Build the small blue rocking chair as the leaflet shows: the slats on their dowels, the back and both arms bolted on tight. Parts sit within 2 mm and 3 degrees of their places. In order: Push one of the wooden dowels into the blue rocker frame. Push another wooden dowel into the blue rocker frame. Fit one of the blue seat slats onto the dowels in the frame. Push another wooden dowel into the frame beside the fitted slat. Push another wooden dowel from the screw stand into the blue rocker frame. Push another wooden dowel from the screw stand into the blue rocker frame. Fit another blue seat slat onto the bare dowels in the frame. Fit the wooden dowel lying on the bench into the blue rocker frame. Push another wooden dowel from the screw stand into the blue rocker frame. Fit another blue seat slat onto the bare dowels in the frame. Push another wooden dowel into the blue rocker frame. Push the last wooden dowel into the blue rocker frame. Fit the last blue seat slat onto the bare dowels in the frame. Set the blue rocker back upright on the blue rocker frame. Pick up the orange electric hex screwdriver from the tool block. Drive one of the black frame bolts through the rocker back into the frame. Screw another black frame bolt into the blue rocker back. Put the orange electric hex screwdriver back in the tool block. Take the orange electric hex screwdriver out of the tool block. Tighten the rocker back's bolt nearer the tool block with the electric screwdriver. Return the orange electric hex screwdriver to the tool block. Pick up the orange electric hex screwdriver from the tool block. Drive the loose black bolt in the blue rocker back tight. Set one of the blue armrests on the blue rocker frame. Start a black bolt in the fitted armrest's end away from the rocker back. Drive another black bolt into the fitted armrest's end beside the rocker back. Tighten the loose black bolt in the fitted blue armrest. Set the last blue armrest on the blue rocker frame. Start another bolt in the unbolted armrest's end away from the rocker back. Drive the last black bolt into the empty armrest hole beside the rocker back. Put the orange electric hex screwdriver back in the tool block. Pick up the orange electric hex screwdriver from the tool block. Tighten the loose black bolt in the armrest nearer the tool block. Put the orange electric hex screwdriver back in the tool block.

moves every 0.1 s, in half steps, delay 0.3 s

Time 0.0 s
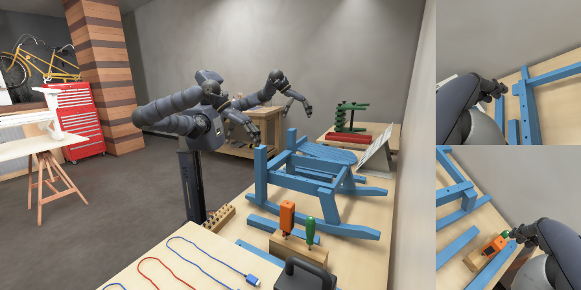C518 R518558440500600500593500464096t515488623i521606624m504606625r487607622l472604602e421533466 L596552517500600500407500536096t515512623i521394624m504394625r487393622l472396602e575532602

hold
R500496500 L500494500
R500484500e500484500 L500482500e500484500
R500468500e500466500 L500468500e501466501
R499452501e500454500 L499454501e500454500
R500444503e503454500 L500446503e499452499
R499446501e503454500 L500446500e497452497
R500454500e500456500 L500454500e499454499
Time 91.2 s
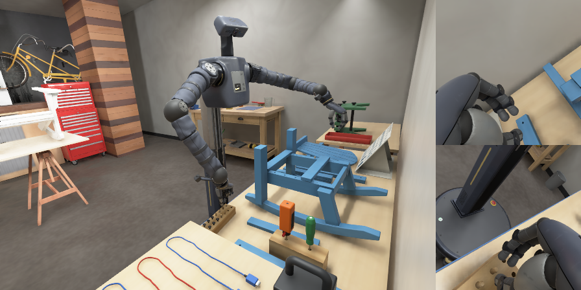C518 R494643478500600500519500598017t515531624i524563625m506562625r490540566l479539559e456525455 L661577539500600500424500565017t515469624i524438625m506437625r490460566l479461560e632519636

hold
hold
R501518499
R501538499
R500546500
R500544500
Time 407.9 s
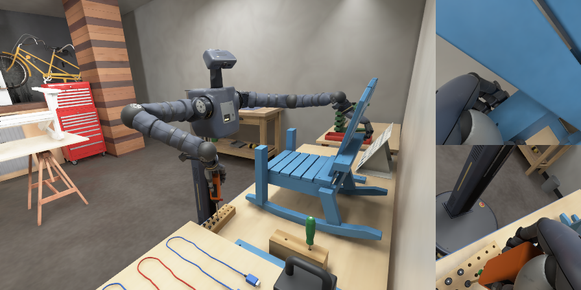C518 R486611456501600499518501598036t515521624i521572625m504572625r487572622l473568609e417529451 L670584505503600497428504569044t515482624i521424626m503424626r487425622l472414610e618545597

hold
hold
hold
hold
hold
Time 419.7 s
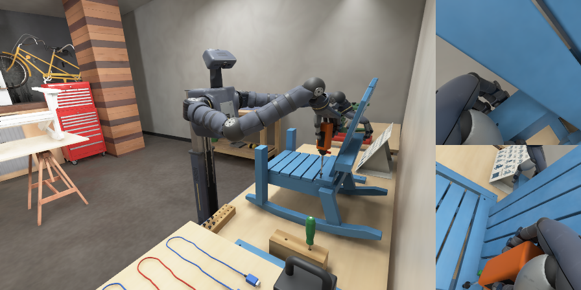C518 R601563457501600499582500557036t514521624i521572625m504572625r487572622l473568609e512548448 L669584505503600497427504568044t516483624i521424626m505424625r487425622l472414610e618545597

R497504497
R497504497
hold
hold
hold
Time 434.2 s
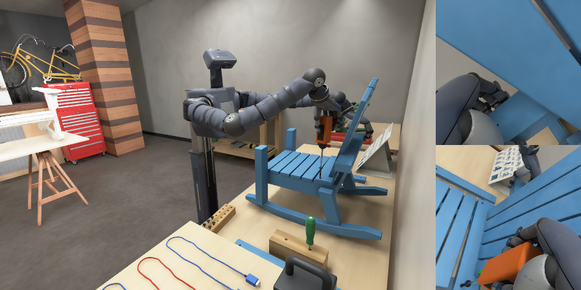C518 R600556456500600499582501557036t515521624i521572625m504572625r488571622l473568609e512544448 L669584504503600497428504569044t516483624i521424626m503425625r487426622l472414610e618544596

R496496501
R496498501
R497500500t501529491i499484496m501492498
R497502500
R496504501
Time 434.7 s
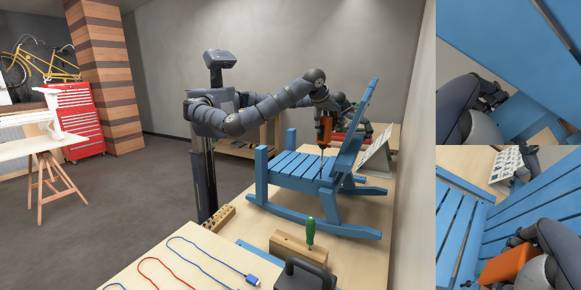C518 R600556456500600499582501557037t514520624i521571625m504572625r488571622l473568609e512544448 L669584504503600497428504569044t516483624i521424626m503425625r487426622l472414610e618544596

R494506503m500492498
Rt501530491
hold
hold
hold
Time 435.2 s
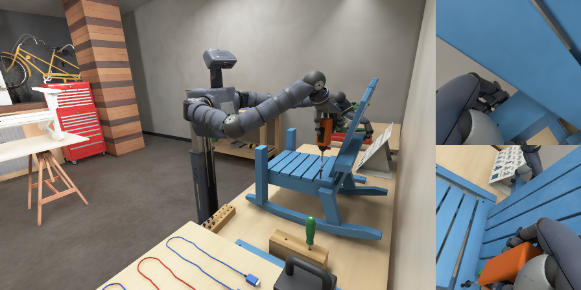C518 R600558456500600499582501557037t514520624i521572625m504572625r488571622l473568609e512545448 L669584504503600497428504569044t516483624i521424626m503425625r487426622l472414610e618544596

R497504500
R500512497
R500518497
R499516499t501529492i500484496 Lt499456484m501511497
R497518500
R497516500
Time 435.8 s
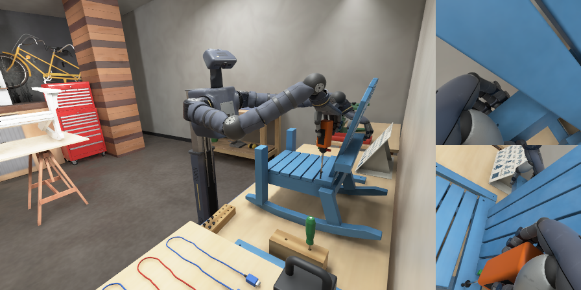C518 R600561455500600499582501557037t514520624i521572625m504572625r488572622l473568609e512547448 L669584504503600497428504569044t516483624i521424626m503425625r487426622l472414610e618544596

R497514500
R496516499
hold
R497516497t502530491
hold
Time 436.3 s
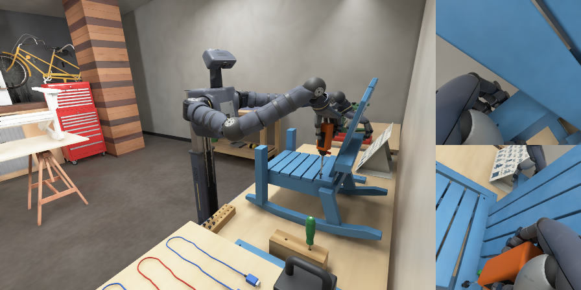C518 R601563455501600499582500557037t514521624i521572625m504572625r488572622l473568609e512548448 L669583505503600497427505569044t516483624i521424626m504425625r487426622l472414610e618544596

R497518497t502531490i499483495m500491497
Rt502532490i499482495
Rt502533489
R497510497t502535489i500481495r501494498
R496504496t502535488m501491497
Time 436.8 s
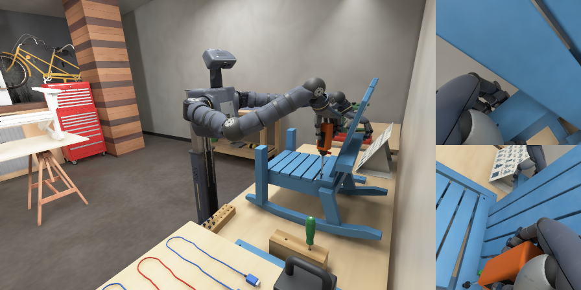C518 R601563455501600499582500557036t514521624i521571625m504572625r488571622l473568609e512548448 L669583505503600497427504568044t516483624i521424626m504425625r487426622l472414610e618544596

R497502497
Rt502534489r500495499
Rt502533489i499482495
hold
hold
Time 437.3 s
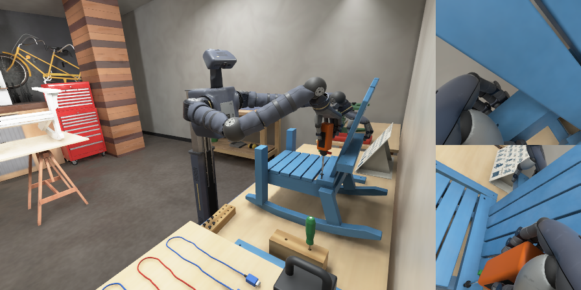C518 R601563455500600499582501557036t514521624i521571625m504572625r488572622l473568609e512548448 L669584504503600497427504568044t516483624i521424626m504425625r487426622l472414610e618544596

R496490499t502532490i500483495m500491498
R496476499
R496464501t502531490
R494460503t502531491i499483496
R496460504t502530491
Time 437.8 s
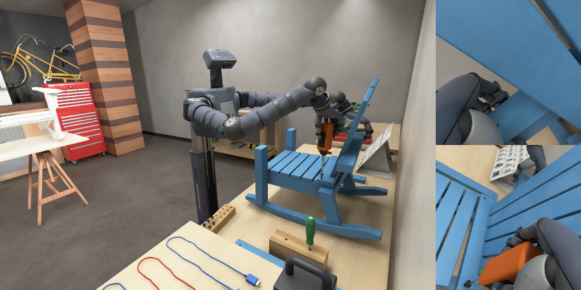C518 R601561455500600499582501557036t514521624i521572625m504572625r488572622l473568609e512547449 L669584504503600497427504568044t516483624i521424626m504425625r487426622l472414610e618544596

R496462504i499484496
R497474503
R496488501t502528492m500492498r500495499
hold
Ri500484496
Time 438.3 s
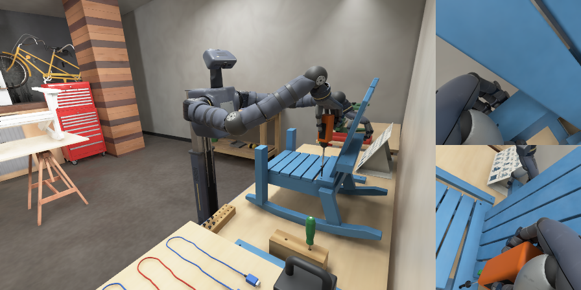C518 R601553455500600499582501557037t515521624i521572626m504572625r488572622l473568609e514542449 L669584504503600497427504569044t516483624i521424626m504425625r487426622l472414610e618544596

Rt501528492
L494492503
L493492504499504499500t498456484r501507498
L496492504499518499500
L497492506499530499500
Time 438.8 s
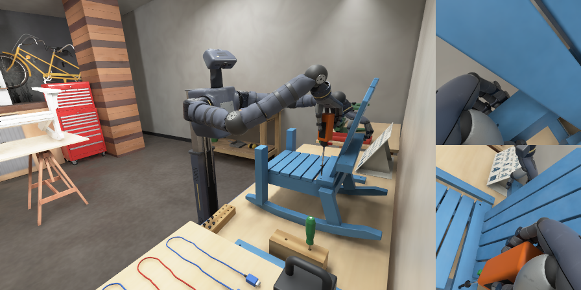C518 R601553455500600499582501557037t515520624i522572626m504572626r487571622l473568609e514542449 L669584504503600497427504569044t516483624i521424626m504425625r487426622l472414610e618544596

L496492501499524499500
L490492496t493456483i500531490r501505499
L487490493
hold
L494490503499494499500t491456483
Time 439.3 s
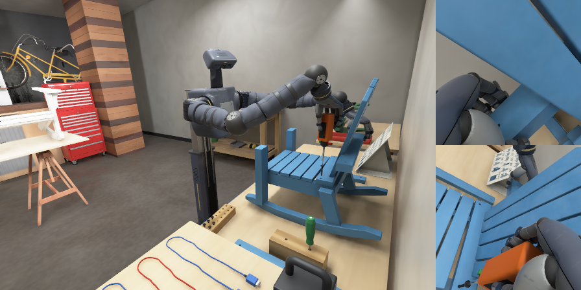C518 R601553455500600499582501557037t515520624i522572626m504572626r487571622l473568609e514542449 L669584504502600497436504577043t520483625i520423626m504426625r487429621l472414610e618545597

L497490506499484499500
L497492506499486499500
hold
hold
hold
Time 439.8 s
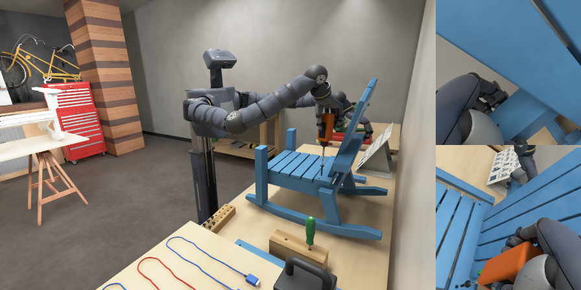C518 R601553455500600499582501557037t515520624i522572626m504572626r487571622l473568609e514542449 L669584504503600497430504571044t515483624i520424626m504425625r488426622l472414610e618545597

L496490501
hold
hold
hold
L493492499499506499500
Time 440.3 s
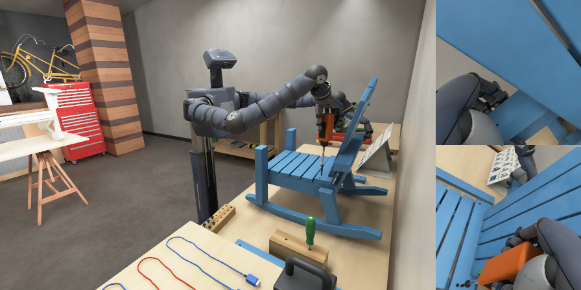C518 R601553455500600499582501557037t515520624i522572626m504572626r487571622l473568609e514542449 L669584505503600497429504570044t515482624i520424626m504424625r488426622l472414610e618545597

L494492500499514499500
L496490501499520499500
L494490500500516497500
L490490499
L489490497499506499500
L490490499499504499500
